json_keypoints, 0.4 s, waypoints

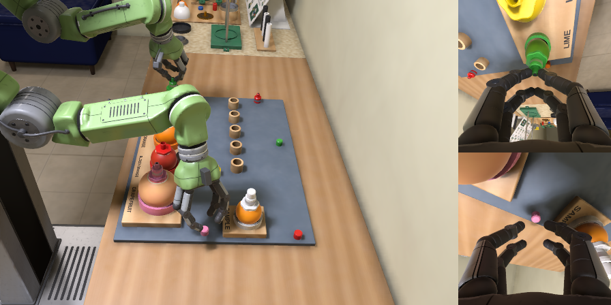R 522 -286 930, 17 -30 -94, 87 50 -1, 30, tips 18 -23 147, 18 23 147, -18 23 147, -18 -23 147. L 417 225 997, 15 34 -93, -96 26 -6, 7, tips 18 11 146, 18 -12 147, -18 -5 145, -18 6 145. Base. Camera 519 -843 1604, 6 76 -65, 100 -3 6
{"right": {"points": [501.4, -250.1, 1043.0, 499.8, -299.0, 930.5, 543.4, -274.0, 930.3], "thumb": [18.2, -23.0, 146.6], "index": [18.4, 23.2, 146.7], "middle": [-18.4, 22.9, 146.5], "ring": [-18.4, -22.6, 146.5]}, "left": {"points": [398.4, 183.6, 1107.8, 404.1, 228.1, 995.7, 429.9, 221.2, 997.4], "thumb": [18.0, 11.3, 146.4], "index": [18.4, -11.5, 146.5], "middle": [-18.4, -5.2, 145.4], "ring": [-18.4, 5.8, 145.4]}, "base": [0.0, 0.0, 0.000]}

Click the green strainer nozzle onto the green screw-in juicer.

{"right": {"points": [505.8, -253.1, 1028.6, 504.1, -302.0, 916.1, 547.7, -277.0, 915.9], "index": [18.4, 23.3, 146.7], "middle": [-18.4, 23.4, 146.5], "ring": [-18.4, -22.7, 146.5]}, "left": {"points": [398.1, 184.3, 1106.3, 406.3, 228.3, 994.5, 425.6, 223.0, 995.7], "thumb": [18.0, 12.2, 145.5], "index": [18.4, -9.5, 144.5], "middle": [-18.4, -8.2, 144.4], "ring": [-18.4, 8.5, 144.3]}}
